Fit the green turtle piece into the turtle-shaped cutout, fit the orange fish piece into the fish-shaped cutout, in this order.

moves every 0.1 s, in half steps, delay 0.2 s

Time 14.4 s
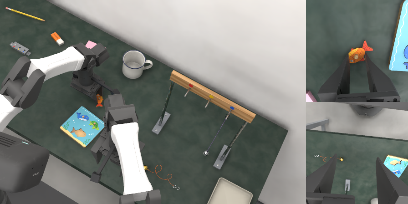C559 R511809372500600500413500549075 L498860461512599496454501411020

hold
hold
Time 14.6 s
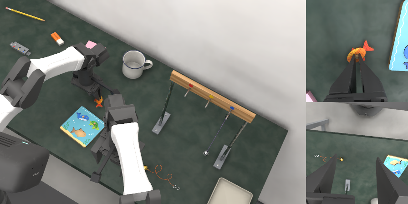C559 R511809372500600500413500549075 L498860461512599496454502411007

hold
L500488500500502500509
L498474494500510500500
L491460476498534501500
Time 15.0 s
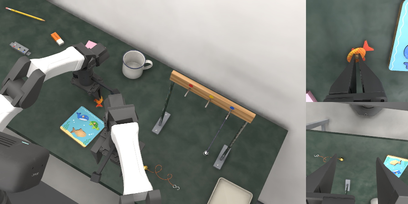C559 R511809372500600500413500549075 L498859461512599496454502411007

L482450455496562499500
L475454439493586498500
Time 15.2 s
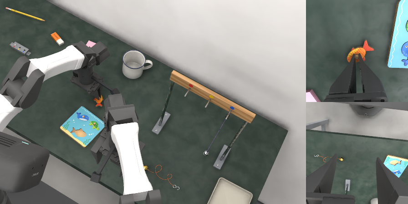C559 R511809372500600500413500549075 L498856460511599494447501415007

L472464427492600494500
L471476423491606490500
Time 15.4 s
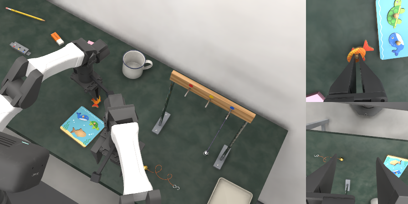C559 R511809372500600500413500549075 L496851454509599489426500432007

L471484423488608489500
L473490423487610485500
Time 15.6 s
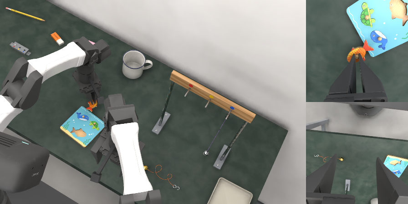C559 R511809372500600500413500549075 L493849447507598484408500461007

L475498422486608481500
L476506420485608477500
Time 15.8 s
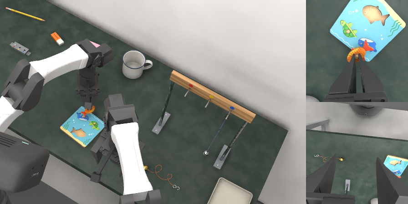C559 R511809372500600500413500549075 L490848440504597478400503496007

L477510423484604474500
L480514435484588475500
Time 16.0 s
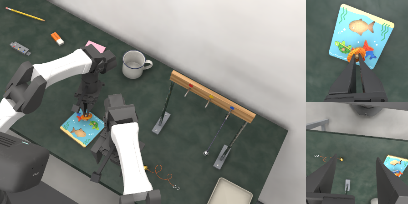C559 R511809372500600500413500549075 L488848432502596472405511531007

L485518450485572479500
L489520470490548486500
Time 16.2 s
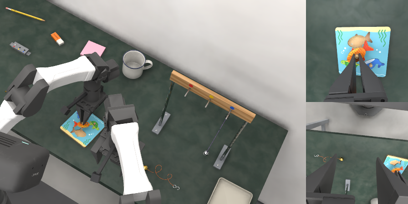C559 R511809372500600500413500549075 L486850426500594466420521557007

L493518485495528491500
L497516497498514494500
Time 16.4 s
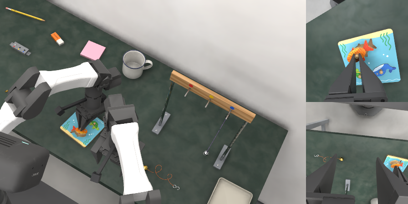C559 R511809372500600500413500549075 L484852422498593463433527569007

L500512506
hold
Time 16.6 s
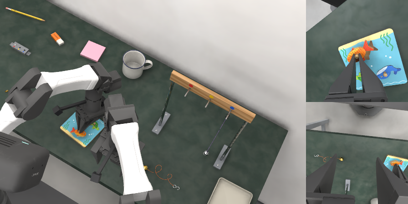C559 R511809372500600500413500549075 L484853422498593462437528573007

L501502502498500501500
hold
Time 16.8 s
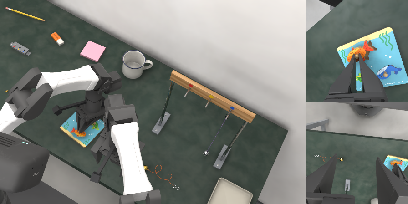C559 R511809372500600500413500549075 L484854423498593463438529573007

hold
L501506502498500501500
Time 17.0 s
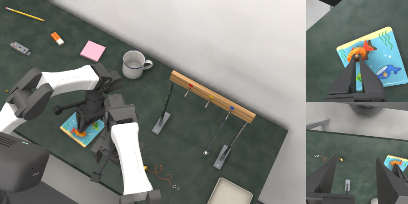C559 R511809372500600500413500549075 L484854423498592462438529573007

L501510504
L501510504499500502500
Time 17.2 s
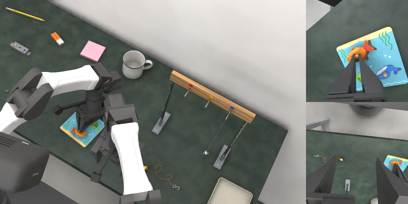C559 R511809372500600500413500549075 L484854423498592462438529573007

L501508504
L500506506498500501500
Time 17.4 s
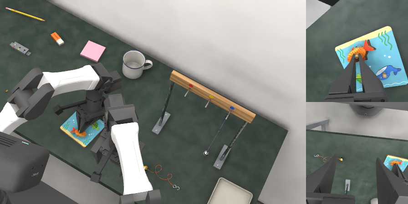C559 R511809372500600500413500549075 L484855423497592461438529573007

L498502507
hold
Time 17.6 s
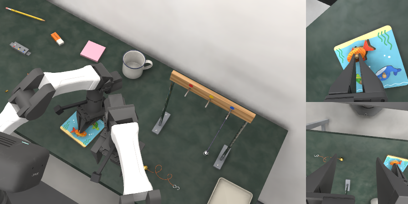C559 R511809372500600500413500549075 L484856424497592461438529573007

L499502504
L501504504502500499500
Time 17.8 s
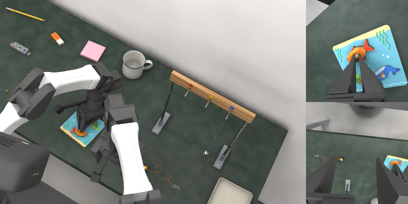C559 R511809372500600500413500549075 L484856424497592461438529573007

L501504504506502498500
L499506504512502498500
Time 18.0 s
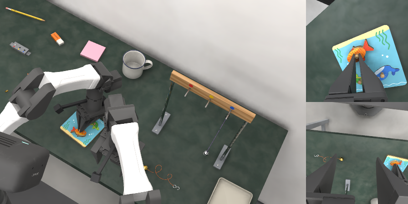C559 R511809372500600500413500549075 L484856424497592461438529573007

L499508504516500499500
L499510504520500498500
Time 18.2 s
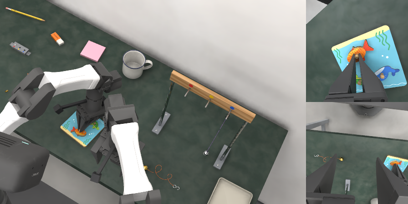C559 R511809372500600500413500549075 L484856425497593464438527574007

L501510502524500497500
L501510502524502497500
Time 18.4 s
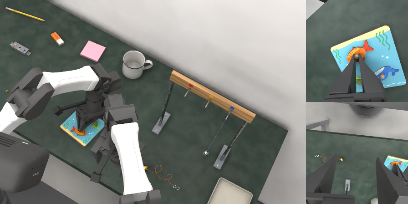C559 R511809372500600500413500549075 L484857425498595469438523575007

L501508502522502498500
hold
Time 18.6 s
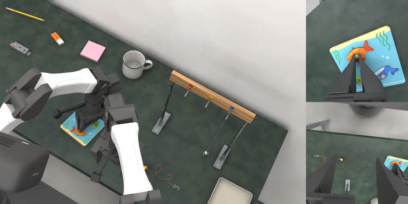C559 R511809372500600500413500549075 L484858424499597476439518577007

L501504502508500500500
hold
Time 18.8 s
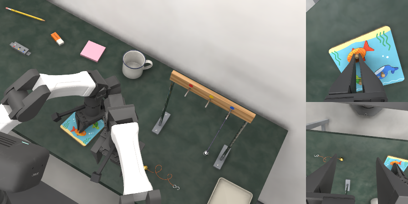C559 R511809372500600500413500549075 L484858425499598481439514578007

L501502502
hold
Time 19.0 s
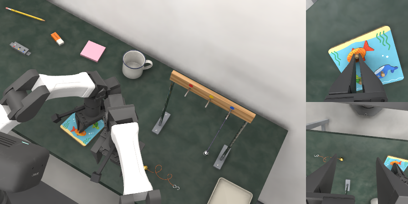C559 R511809372500600500413500549075 L484858424499598482439513578007

L501500504
L501498504502500499513
L503496503
hold
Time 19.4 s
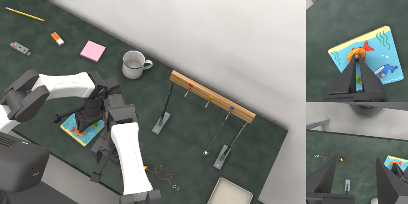C559 R511809372500600500413500549075 L484858424499598482439513578012

hold
L499498502500500500510
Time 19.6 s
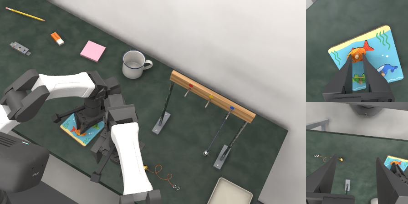C559 R511809372500600500413500549075 L484858424499598482439513578020

L497490503
L494478502
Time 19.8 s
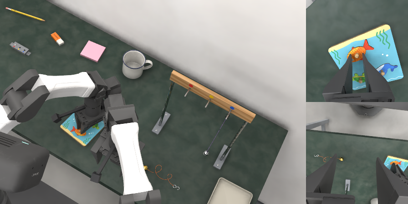C559 R511809372500600500413500549075 L484858425499598482439514578030

L482450495
L467424487
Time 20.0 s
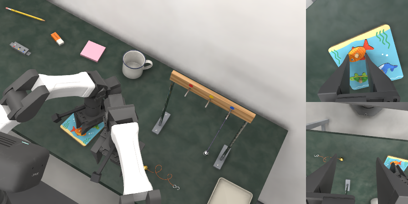C559 R511809372500600500413500549075 L484857425499598482439514578030

L444406475
L429404465
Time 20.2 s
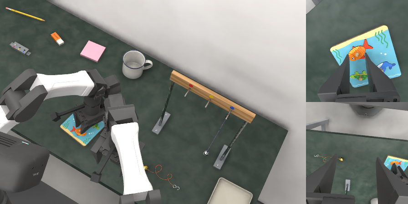C559 R511809372500600500413500549075 L482852424499598482439514578030

L426418462501500502500
L435440463
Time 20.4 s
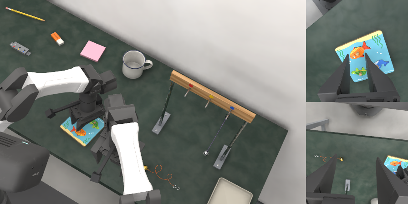C559 R511809372500600500413500549075 L476843422499598482439514578030

L452460471
L471474479
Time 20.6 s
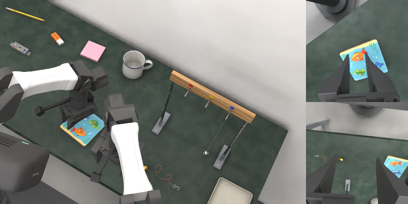C559 R511809372500600500413500549075 L470836418499598483439513578030

L486486489
hold
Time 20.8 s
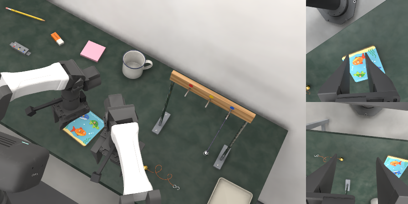C559 R511809372500600500413500549075 L466832416499598483439513578030

hold
hold
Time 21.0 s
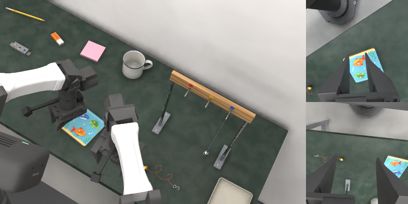C559 R511809372500600500413500549075 L465831415499598483439513578030

hold
hold
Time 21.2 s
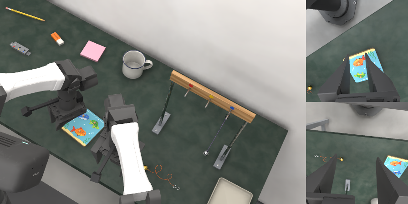C559 R511809372500600500413500549075 L465831415499598482439513578030

hold
hold
